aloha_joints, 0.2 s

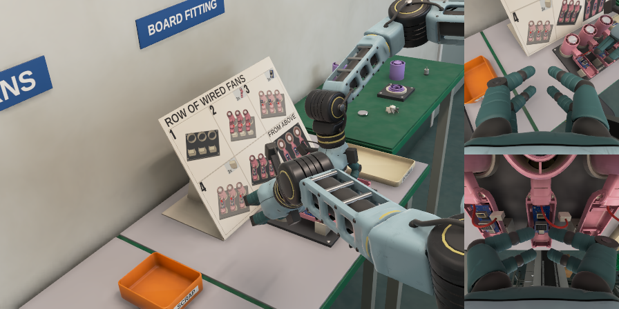R joints 90 12 -111 88 -78 71 -13, 401 7 48, -18 2 -98, -9 -100 0, 16, tips 19 -16 109, 19 16 109, -19 16 109, -19 -15 109. L joints 100 95 -113 132 -97 36 -93, 451 254 164, 54 -45 -71, -64 -77 0, 18, tips 19 17 131, 19 -17 131, -19 -17 131, -19 17 131. Torso joints 696. Base. Camera 62 960 752, 47 -72 -50, -86 -51 -8
[1.753, 1.660, -1.977, 2.299, -1.694, 0.632, -1.630, 0.16, 0.019, 0.017, 0.131, 0.019, -0.017, 0.131, -0.019, -0.017, 0.131, -0.019, 0.017, 0.131, 1.571, 0.210, -1.940, 1.541, -1.365, 1.231, -0.219, 0.14, 0.019, -0.016, 0.109, 0.019, 0.016, 0.109, -0.019, 0.016, 0.109, -0.019, -0.015, 0.109, 0.696, 0.000, 0.000, 0.000]

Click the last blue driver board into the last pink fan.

[1.753, 1.660, -1.977, 2.300, -1.697, 0.632, -1.627, 0.16, 0.019, 0.017, 0.131, 0.019, -0.018, 0.130, -0.019, -0.017, 0.131, -0.019, 0.017, 0.131, 1.633, 0.287, -1.903, 1.622, -1.331, 1.271, -0.214, 0.14, 0.019, -0.016, 0.109, 0.019, 0.016, 0.109, -0.019, 0.015, 0.108, -0.019, -0.015, 0.109, 0.696, 0.000, 0.000, 0.000]
